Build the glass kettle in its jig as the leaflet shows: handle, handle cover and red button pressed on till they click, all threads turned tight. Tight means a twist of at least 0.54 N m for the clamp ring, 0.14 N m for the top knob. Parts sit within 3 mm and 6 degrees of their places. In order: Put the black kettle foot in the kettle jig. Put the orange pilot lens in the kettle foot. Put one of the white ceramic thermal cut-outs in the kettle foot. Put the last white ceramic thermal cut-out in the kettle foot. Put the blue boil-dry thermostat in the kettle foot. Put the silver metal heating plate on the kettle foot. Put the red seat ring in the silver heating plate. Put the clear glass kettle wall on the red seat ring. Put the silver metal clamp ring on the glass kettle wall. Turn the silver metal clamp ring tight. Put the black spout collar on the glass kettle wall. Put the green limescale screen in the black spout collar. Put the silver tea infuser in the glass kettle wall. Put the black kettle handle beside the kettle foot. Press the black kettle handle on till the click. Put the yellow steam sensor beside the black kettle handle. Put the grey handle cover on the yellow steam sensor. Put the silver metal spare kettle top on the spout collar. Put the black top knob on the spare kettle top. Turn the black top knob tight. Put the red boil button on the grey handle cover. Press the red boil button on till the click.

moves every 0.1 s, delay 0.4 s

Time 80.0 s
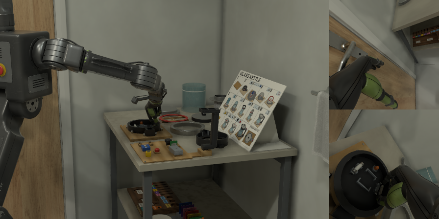C514 R489650781522597512463497593019t515523624i515571625m506543574r490540566l479539559e480578684 L336627816499600500438500421096t515512623i521394624m504394625r487393622l472396602e275619754

hold
hold
Rt501500501
hold
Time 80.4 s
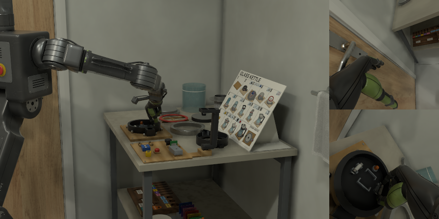C514 R489650781522597511463497593019t515523624i515571625m506543574r490540566l479539559e480578684 L336627816499600500438500421096t515512623i521394624m504394625r487393622l472396602e275619754

hold
hold
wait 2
Rt501499500
hold
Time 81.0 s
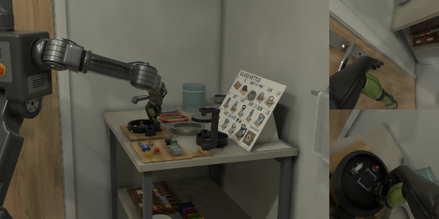C514 R489649781522597511463497593019t515523625i515571625m506543574r490540566l479539559e480578685 L336627816499600500438500421096t515512623i521394624m504394625r487393622l472396602e275619754

hold
hold
hold
Rt501499500
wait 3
Rt501499500
hold
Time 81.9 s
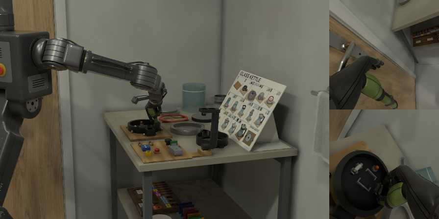C514 R489649781522597511463497593019t515523625i515571625m506543574r490540566l479539559e480578685 L336627816499600500438500421096t515512623i521394624m504394625r487393622l472396602e275619754

R499501499499500500500
R499501499497500499500t501501500i500498500
R500500499497500499500t500504500i500495500
hold
R499500499t500504500i500495500
R499500499i500496499
Rt501507498i501492498m500500497r500501498l500501498
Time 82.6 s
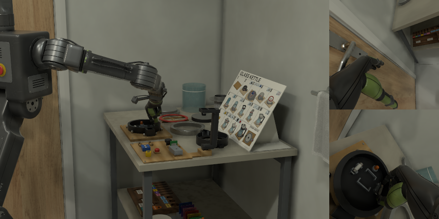C514 R489650781523597509464499593019t515523624i515571625m506543574r490540566l479539559e480577685 L336627816499600500438500421096t515512623i521394624m504394625r487393622l472396602e275619754

Rt501508498i501491498r501500497l501500497
Rt501509498i501491498m500500497l501501497
Rm500500497r500500497l501501497
Rm500500497r500500497l501500498
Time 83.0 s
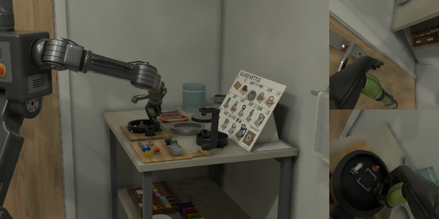C514 R489650781523597509464500593015t515525625i515568626m506543574r490540566l479539559e479577686 L336627816499600501438500421096t515512623i521394624m504394625r487393622l472396602e275619754

Rm500500497l500500498
Rm500500497r500500497l500500498
hold
Rm500500497r500501497l500501498
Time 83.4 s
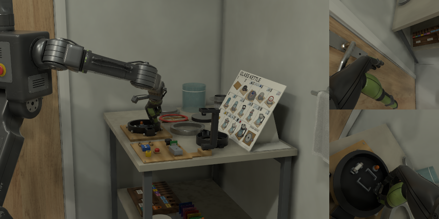C514 R489650781523597508464501593014t515526624i515567625m506544570r490540562l479540556e479577686 L336627816499600500438500421096t515512623i521394624m504394625r487393622l472396602e275619754

R500497499
R500492499m500500497r500501498l500501498
R498490499500501500500t501506499i501494499m500501498r499501499
R496490498500503500500t500504499i500497499m500501500r499502500l500501500
R493494495500504500500m500500502r500501501l500500502
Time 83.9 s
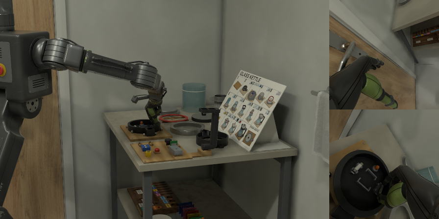C514 R489650781523597508463501593014t515526624i515567625m506544566r490540558l479541553e479577686 L336627816499600500438500421096t515512623i521394624m504394625r487393622l472396602e275619754

R492497494500506500500m500500503r500500502l500499502 L499499499
R493499495i501496499m500500503l501499502
R496498498500502500500
hold
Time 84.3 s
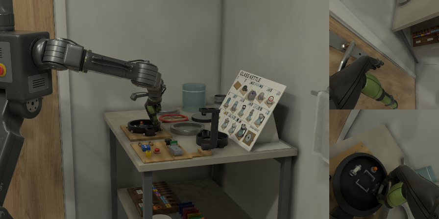C514 R488647781523597508466501594015t515526624i515567625m506544564r490542557l478542552e480576685 L336627816499600501438500421096t515512623i521394624m504394625r487393622l472396602e275619754

hold
R499501499500500499500
R499502499499500498500
R499503499499500498500
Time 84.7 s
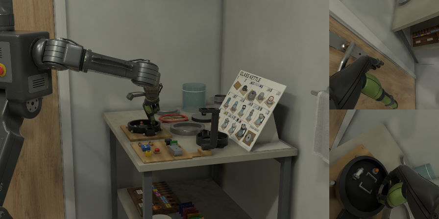C514 R486646779523597506471501596014t515526624i515567625m506544567r490541559l479541554e481575683 L336627816499600500438500421096t515512623i521394624m504394625r487393622l472396602e275619754

R500502500
hold
hold
hold
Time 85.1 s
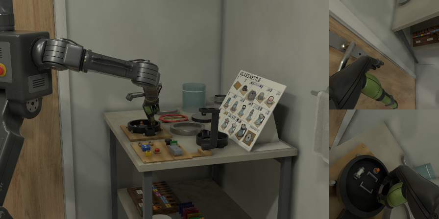C514 R486647779525597505471502596015t515526624i515567625m506544567r490541559l479541554e481575683 L336627816499600500438500421096t515512623i521394624m504394625r487393622l472396602e275619754

Rt500502500i500498500r500500501
R498499499t500501500i500499500r500500499
Rt500498500i500502500r500500499
Rt500496500i500504500r500500499
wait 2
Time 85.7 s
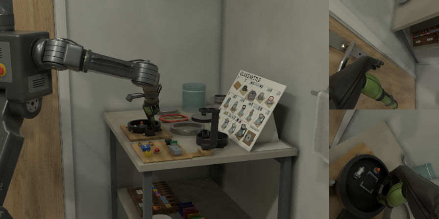C514 R486648779526597505471502596015t515526624i515568625m506544567r490541560l479541554e480575683 L336627816499600500438500421096t515512623i521394624m504394625r487393622l472396602e275619754

Rm500499503r500500502l500500502
Rt500499500i500501500m500499505l500498503
Rm500500505
Rt500499500m500500504r500500502l500499503
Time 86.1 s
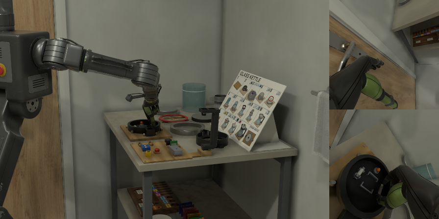C514 R486648779526597505471502596021t515522624i515572625m506544567r490541559l479541554e480575683 L336627816499600500438500421096t515512623i521394624m504394625r487393622l472396602e275619754

R498495499
R497490499500500501500r500500502
R492488497499500503500m500500501r500500502l501500502
R483491494499500507500
R475494492498500510500r500500502e501497497
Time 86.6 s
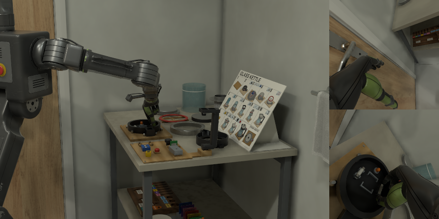C514 R486648779526597505471502596022t515521624i515573625m506544572r490541561l478539557e480575683 L336627816499600500438500421096t515512623i521394624m504394625r487393622l472396602e275619754

R470497491497501513500e501497497
R470498492497501513500r500499501
R475500492498500511500r500499501
R482503494499500507500
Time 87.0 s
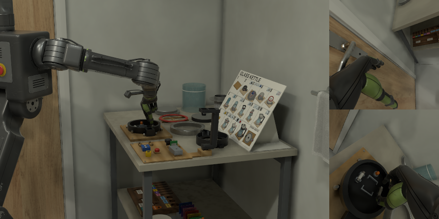C514 R482645778520598505471502596022t515521624i515573625m507543574r490541564l479539559e481574682 L336627816499600500438500421096t515512623i521394624m504394625r487393622l472396602e275619754

R490507496
R495507498
hold
hold
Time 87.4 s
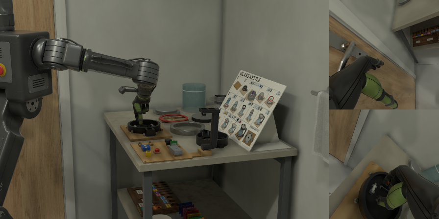C514 R470644774503600501472500596022t515521624i515573625m507543574r490541566l479539560e481574680 L335627816499600500438500421096t515512623i521394624m504394625r487393622l472396602e275619754

hold
R500491498500501500500
R501484494500504500500t500497500i500503500
R503483486500509500500
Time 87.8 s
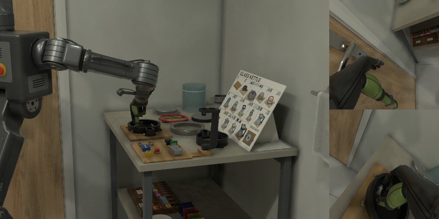C514 R467647774501600500472500596022t515521624i515573625m507543574r490540566l479539560e481575680 L336627816499600500438500421096t515512623i521394624m504394625r487393622l472396602e275619754

R503486478499515500500i500502500
R504489473500518500500
R504491472500518500500
R504493472500519501500
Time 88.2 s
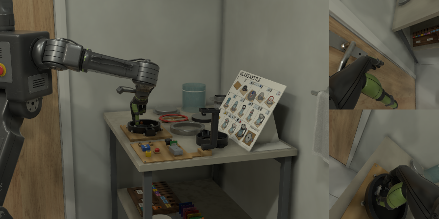C514 R468644773501600500474500597022t515521624i515573625m507543574r490540566l479539560e482573678 L336627816499600500438500421096t515512623i521394624m504394625r487393622l472396602e275619754

R504494472500519501500
R504494472499519500500
R504495472499519500500
R504496472500519500500
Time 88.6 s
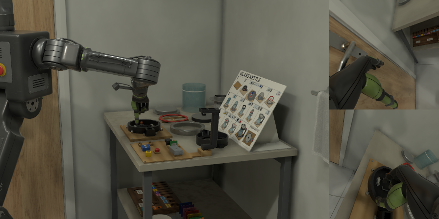C514 R469639762501600500498500600026t515518624i515575625m507543574r490540566l479539560e483569667 L336627816499600500438500421096t515512623i521394624m504394625r487393622l472396602e275619754

R504498472500519500500
R504499472499519500500
R504500473499519501500
R504500473500519501500
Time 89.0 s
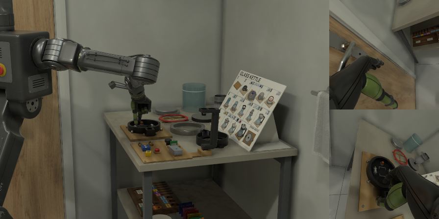C514 R472637750500600500526500597026t515518624i515575625m507543574r490540566l479539560e482566656 L336627816499600500438500421096t515512623i521394624m504394625r487393622l472396602e275619754

R504502472500519500500
R504503472500519500500
R504504472499518500500
R504504472499518500500
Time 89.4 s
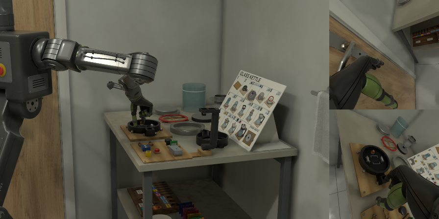C514 R474637739500600500552500585026t515518624i515575625m507543574r490540566l479539560e480563648 L336627816499600500438500421096t515512623i521394624m504394625r487393622l472396602e275619754

R504504472499519500500
R504505472500519500500
R504505472500519500500
R504505472499519500500
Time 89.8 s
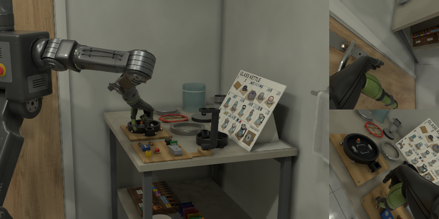C514 R476639727500600500573500568026t515518624i515575625m507543574r490540566l479539560e479560642 L336627816499600500438500421096t515512623i521394624m504394625r487393622l472396602e275619754

R504505473499518500500
R503504476499516500500
R502502482500513500500
R501501489500507500500
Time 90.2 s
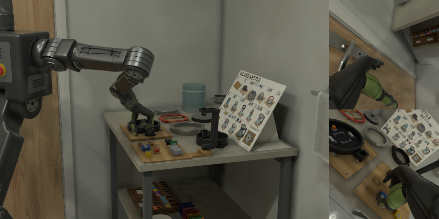C514 R478641715500600500589500545026t515518624i515575625m507543574r490540566l479539560e478557639 L336627816499600500438500421096t515512623i521394624m504394625r487393622l472396602e275619754

hold
hold
hold
hold
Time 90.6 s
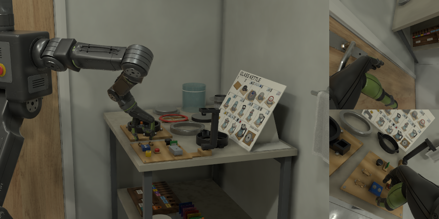C514 R480643705500600500597500522026t515518624i515575625m507543574r490540566l479539560e477556637 L336627816499600500438500421096t515512623i521394624m504394625r487393622l472396602e275619754

hold
R499499501
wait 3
R500504503500501500500
R502509506
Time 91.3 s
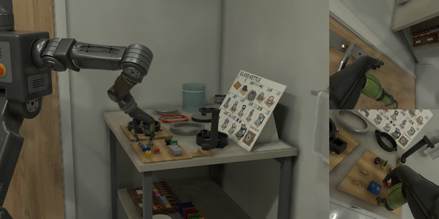C514 R480643704500600500598500521026t515518624i515575625m507543574r490540566l479539560e477556637 L336627816499600500438500421096t515512623i521394624m504394625r487393622l472396602e275619754

R503513506
R502514505
R500513503
R499510501
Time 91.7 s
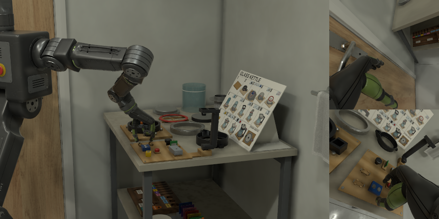C514 R480644705500600500598500520026t515518624i515575625m507543574r490540566l479539560e477557638 L335627816499600500438500421096t515512623i521394624m504394625r487393622l472396602e275619754

R499505500
hold
hold
Rt500505500i500494500
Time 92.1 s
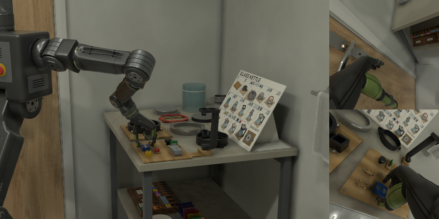C514 R481650707500600500598500520026t515518624i515575625m507543574r490540566l479539560e478561641 L336627816499600500438500421096t515512623i521394624m504394625r487393622l472396602e275619754

Ri500490500
Rt500505500i500495500
Rt500504500i500495500
Rt500501500i500499500
Rt501505499i501493499m500500499l500500499
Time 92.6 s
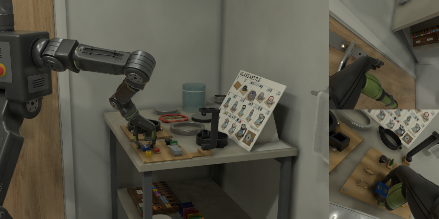C514 R481651707500600500598500520023t515520624i515573625m507543574r490540566l479539560e478562642 L336627816499600500438500421096t515512623i521394624m504394625r487393622l472396602e275619754

Rt501511497i502487496m500500497r500500497l500500497
Rt501516496i502482495
Rt501516496i502484495m500500497l501500497
Rt501517496i502484495m500500497r500500497l501501497
Rm500500497
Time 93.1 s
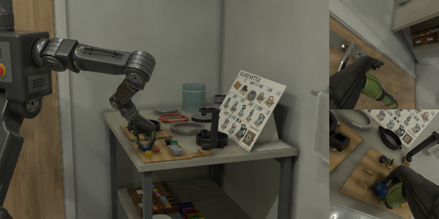C514 R481651707500600500598500520017t515523624i515568626m507543574r490540566l479539560e478562642 L336627816499600500438500421096t515512623i521394624m504394625r487393622l472396602e275619754

Rm500500497r500500497l500500498
Rm500500497r500500497l500500498
R499498500
R499492501m500500497r500501497l500501498
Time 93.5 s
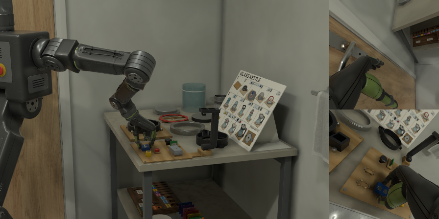C514 R481651707500600500598500520015t515524624i515566625m507543570r490540563l479539556e478562642 L336627816499600500438500421096t515512623i521394624m504394625r487393622l472396602e275619754

R499485504
R499481514
R498481525500499500500t502517496m500501498r499501499l500501499
R498480537e507511523
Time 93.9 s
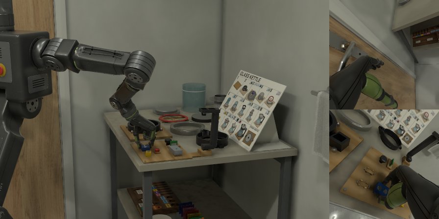C514 R481651707500600500598500520015t515524624i515566625m507544567r491540559l479540553e478562642 L336627816499600500438500421096t515512623i521394624m504394625r487393622l472396602e275619754

R498480544500498500500e508513531
R497481547m500501499r500501499l500501499
R497484547
R496488549500499499500
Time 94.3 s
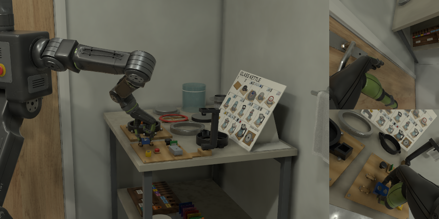C514 R481645713500600500598500520015t515524624i515566625m507544564r490541557l479541552e479562643 L336627816499600500438500421096t515512623i521394624m504394625r487393622l472396602e275619754

R496493550500498499500
R497498550500498500500
R497501549e496511546
R497506549501499500500e493510546
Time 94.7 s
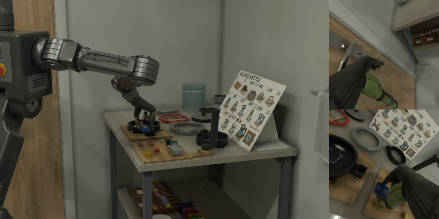C514 R480637733499600500598501522016t515524624i515566625m507545563r490542556l478542551e482568658 L336627816499600500438500421096t515512623i521394624m504394625r487393622l472396602e275619754

R497511548
R497514542500499500500
R497514535
R498513523501499499500
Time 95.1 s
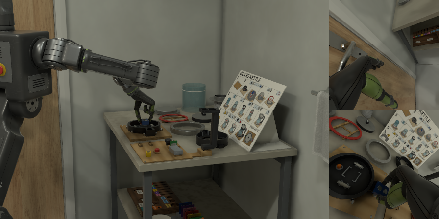C514 R479636754499600499597501524016t515524624i515566625m507545563r490542556l478542551e481575678 L336627816499600500438500421096t515512623i521394624m504394625r487393622l472396602e275619753

R499511512
hold
R500501500
hold
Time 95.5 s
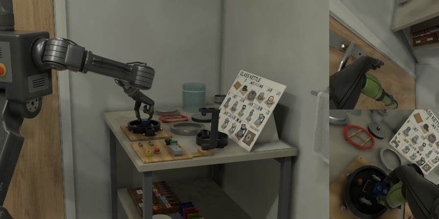C514 R478642773499600499597501525016t515524624i515566625m507545563r490542556l478542551e476580695 L336627816499600500438500421096t515512623i521394624m504394625r487393622l472396602e275619754

hold
hold
hold
hold
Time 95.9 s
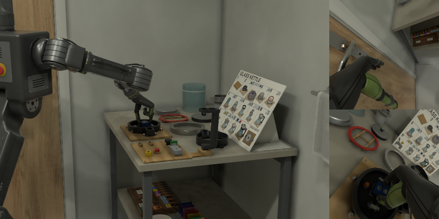C514 R478645777500600500597500526016t515524624i515566625m507545562r490542556l478542551e474582698 L335627816499600500438500421096t515512623i521394624m504394625r487393622l472396602e275619753

R500498498
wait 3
R498502499500499501500
R497504499
R498505499
R499504500
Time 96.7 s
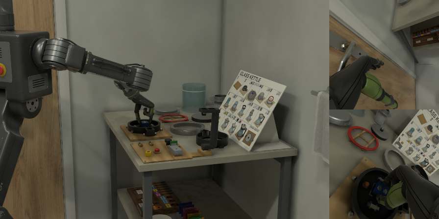C514 R478645776500600500597500526016t515524624i515566625m507545563r490542556l478542551e475582697 L335627816499600500438500421096t515512623i521394624m504394625r487393622l472396602e275619753

hold
hold
R499499499
hold
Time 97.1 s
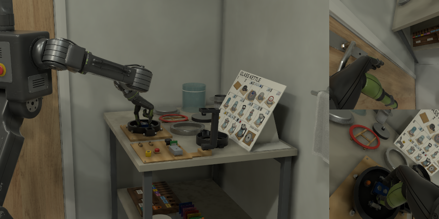C514 R477647776499600500596501527016t515524624i515566625m507545563r490542556l478542551e474582697 L335627816499600500438500421096t515512623i521394624m504394625r487393622l472396602e275619753

hold
R500500499500499500500
R500502499501499500500t501513497i502488497r500501500
R500502499t500504499i500496499r500501500
Rt500499500i500501500r500499500
Rt500497500i500503500r500499500
